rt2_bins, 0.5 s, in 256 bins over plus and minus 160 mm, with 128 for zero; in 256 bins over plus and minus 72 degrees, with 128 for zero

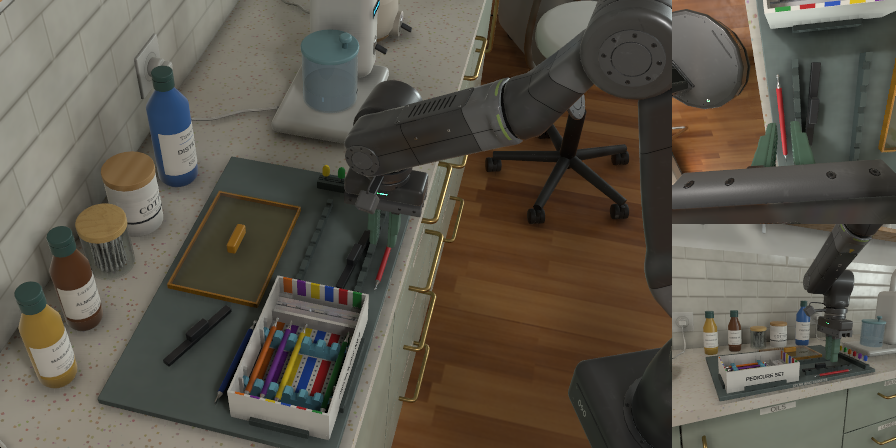R 415 -322 70, 0 0 -100, 89 -45 0, 16. Base. Camera 664 570 1007, -14 -70 -70, -98 19 0

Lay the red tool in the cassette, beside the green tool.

0 121 122 122 128 128 128 219 128 128 128
